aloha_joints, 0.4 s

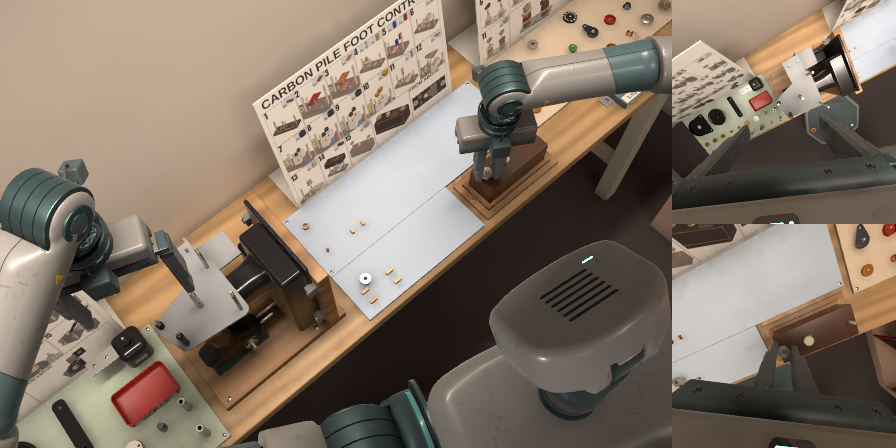R joints 86 39 -88 118 -94 91 -89, 521 -158 79, 0 0 -100, -21 -98 0, 22. L joints 163 73 -123 117 -55 115 -135, 361 451 400, 0 0 -100, 0 -100 0, 128. Torso joints 616. Base. Camera -54 238 1260, 44 -7 -90, -33 -94 -9
[2.848, 1.281, -2.145, 2.036, -0.960, 2.009, -2.349, 1.00, 1.495, 0.679, -1.542, 2.061, -1.634, 1.582, -1.548, 0.17, 0.616, 0.000, 0.000, 0.000]

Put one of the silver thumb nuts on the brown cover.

[2.847, 1.282, -2.146, 2.038, -0.962, 2.007, -2.349, 1.00, 1.474, 0.678, -1.520, 2.056, -1.642, 1.597, -0.573, 0.00, 0.617, 0.000, 0.000, 0.000]
